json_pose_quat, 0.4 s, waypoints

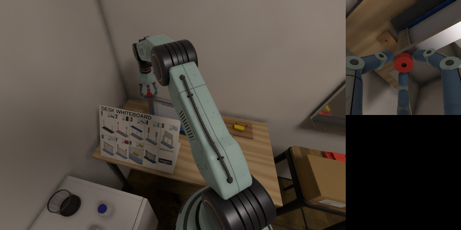R 619 -181 231, 0 0 -100, -85 52 0, 37, tips 0 -26 146, 23 14 147, -23 13 147. Base. Camera 28 158 805, 50 -44 -75, -66 -75 0
{"arm": {"position": [0.619, -0.181, 0.231], "rotation": [0.001, 0.490, -0.871, -0.001], "gripper": 0.037, "thumb": [0.000, -0.026, 0.146], "index": [0.023, 0.014, 0.147], "middle": [-0.023, 0.013, 0.147]}, "base": [0.000, 0.000, 0.000]}

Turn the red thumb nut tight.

{"arm": {"position": [0.619, -0.181, 0.230], "rotation": [0.001, 0.489, -0.872, 0.000], "gripper": 0.026, "thumb": [0.000, -0.020, 0.146], "index": [0.018, 0.011, 0.146], "middle": [-0.018, 0.010, 0.147]}, "base": [0.001, 0.000, 0.000]}
